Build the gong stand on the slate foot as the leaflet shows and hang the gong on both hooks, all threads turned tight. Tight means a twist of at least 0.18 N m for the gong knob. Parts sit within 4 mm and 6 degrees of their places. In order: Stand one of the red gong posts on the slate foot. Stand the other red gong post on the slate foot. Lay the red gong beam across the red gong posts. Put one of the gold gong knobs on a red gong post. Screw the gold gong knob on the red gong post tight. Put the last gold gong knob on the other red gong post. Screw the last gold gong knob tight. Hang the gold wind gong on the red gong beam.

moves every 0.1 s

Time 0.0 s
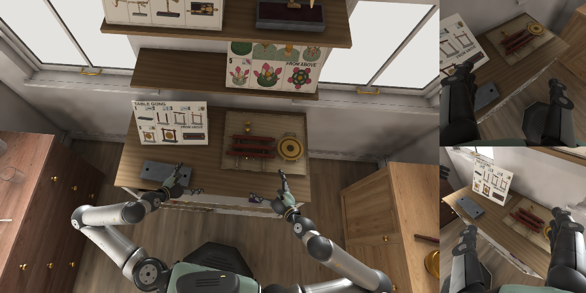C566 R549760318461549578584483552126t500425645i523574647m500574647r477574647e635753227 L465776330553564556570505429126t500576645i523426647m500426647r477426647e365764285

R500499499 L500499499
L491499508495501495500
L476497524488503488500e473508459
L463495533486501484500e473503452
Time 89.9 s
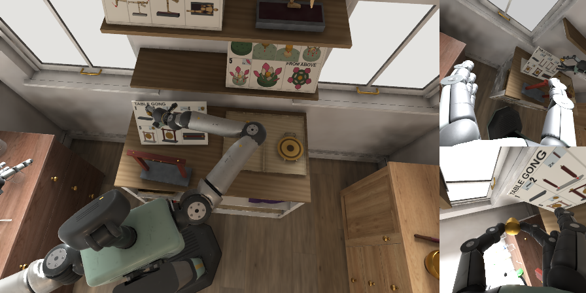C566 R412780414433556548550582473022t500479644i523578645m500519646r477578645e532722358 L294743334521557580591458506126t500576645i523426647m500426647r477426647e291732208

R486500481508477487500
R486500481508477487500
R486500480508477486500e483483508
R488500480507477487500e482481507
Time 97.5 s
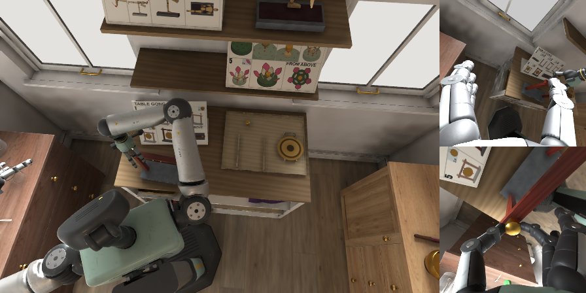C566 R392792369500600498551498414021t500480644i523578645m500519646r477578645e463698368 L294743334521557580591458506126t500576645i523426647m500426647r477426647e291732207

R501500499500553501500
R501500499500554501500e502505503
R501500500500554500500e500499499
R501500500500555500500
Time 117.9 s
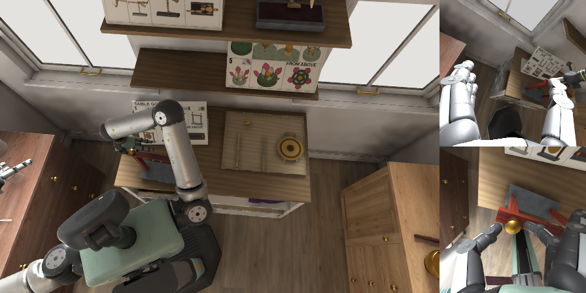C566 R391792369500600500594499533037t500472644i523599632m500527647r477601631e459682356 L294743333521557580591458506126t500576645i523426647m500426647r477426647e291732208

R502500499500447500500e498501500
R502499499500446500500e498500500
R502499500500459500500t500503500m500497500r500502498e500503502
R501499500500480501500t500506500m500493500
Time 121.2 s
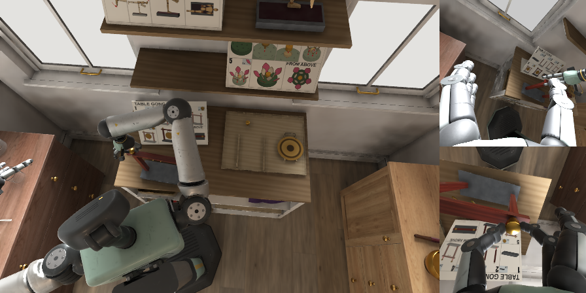C566 R392792369500600500400500496021t500480644i523578645m500519646r477584643e463697367 L294743334521557580591458506126t500576645i523426647m500426647r477426647e291732208

R501499499500553500500e498500500
R501499500499553501500e498498499
R502499499500552501500
R502499499500541500500
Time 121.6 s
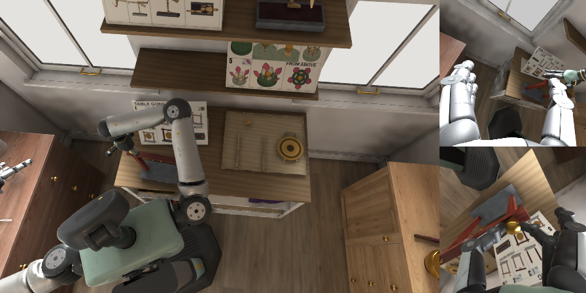C566 R391792369500600501427500568021t500480644i523578645m500519646r477584643e463698368 L294743334521557580591458506126t500576645i523426647m500426647r477426647e291732207

R502499499500521500500
hold
hold
Rt500521490m500467483r500504498
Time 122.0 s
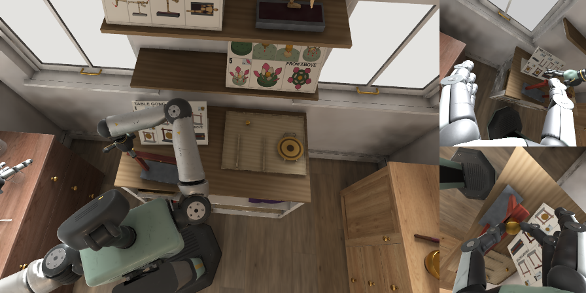C566 R391792369500600501441500581021t500480644i523578645m500519646r477584643e463699369 L294743334521557580591458506126t500576645i523426647m500426647r477426647e291732207

Rt500508497m500488496r500501499
Rt500499500m500500501r500499500
Rm500501500r500499501
Rt500499500
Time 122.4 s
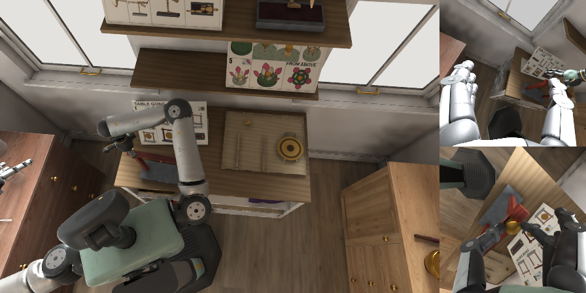C566 R391792369500600501441500581026t500478644i523578645m500521647r477584643e463699369 L294743334521557580591458506126t500576645i523426647m500426647r477426647e291732207

Rm500500499
Rt500497500i500505498m500503500r500502499
Rt500496500r500503498
Ri500504498m500503500
Rt500498500i500510495r500507495
R501499500500496500500t500499500i500513492m500502500r500510493
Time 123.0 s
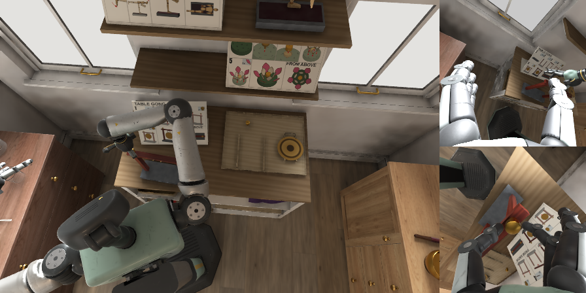C566 R391792369500600501441500581033t500474644i523584642m500524647r477586642e463699369 L294743334521557580591458506126t500576645i523426647m500426647r477426647e291732207

R501499500500478500500t500498500i500513491m500502500r500514489e498494496
R502499499500459500500i500511491m500502500
R502499499500449500500i500509493e497489493
R502500499500447500500t500499500i500505496r500505496
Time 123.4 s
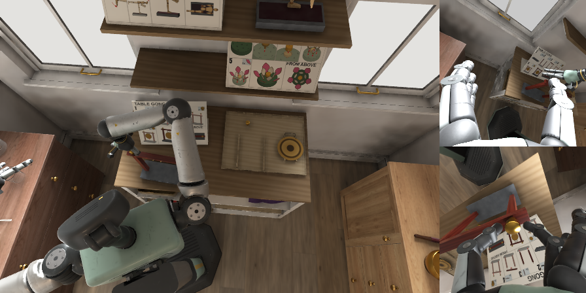C566 R391792369500600500408500540036t500472645i523599632m500527647r477595636e463696367 L294743334521557580591458506126t500576645i523426647m500426647r477426647e291732208

R501499499501447500500i500503498r500504497
R501499499500448500500i500502499e496490493
R502499500500447500500r500504497
R502499500500447500500r500504496
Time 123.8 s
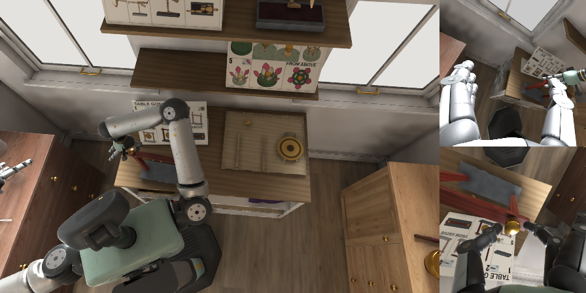C566 R391792369500600500407500463037t500472645i523603629m500527647r477598633e462691364 L294743334521557580591458506126t500576645i523426647m500426647r477426647e291732208

R501499499501447500500r500504496e495489491
R501499499501448500500
R502499499500447500500e494488490
R502500499500447500500
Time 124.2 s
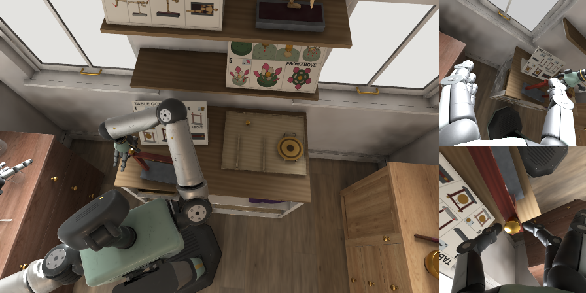C566 R391792369500600500463500407037t500472645i523602630m500527647r477598633e460686360 L294743334521557580591458506126t500576645i523426647m500426647r477426647e291732208

R501500499500448500500
R501499500500447500500
R502499500500447500500e497495495
R502499499501447500500
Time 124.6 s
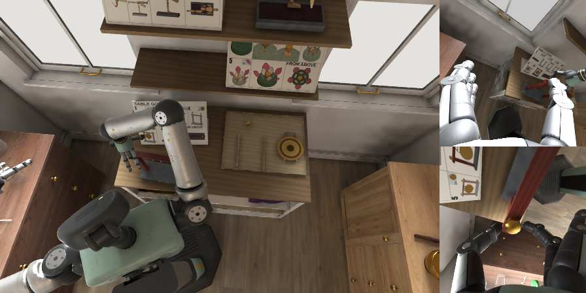C566 R391792369501600500540500408037t500472645i523602630m500527647r477598633e459683357 L294743334521557580591458506126t500576645i523426647m500426647r477426647e291732208

R501500499501447500500e499501500
R501499499500447500500
R502499500500448500500e500502502
R502499500500448500500
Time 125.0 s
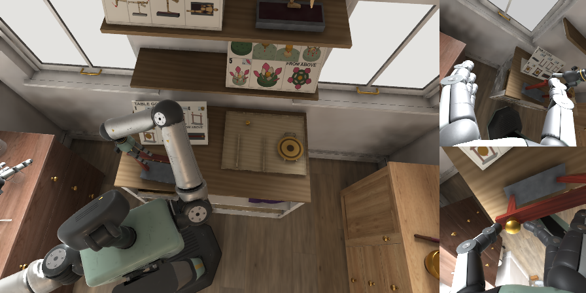C566 R391792369501600500594500465037t500472645i523602630m500527647r477598633e459682356 L294743334521557580591458506126t500576645i523426647m500426647r477426647e291732208

R502500500500447500500e499501501
R501499499501446501500 L502499499
R501499499500447501500e500502501
R502499499500447500500
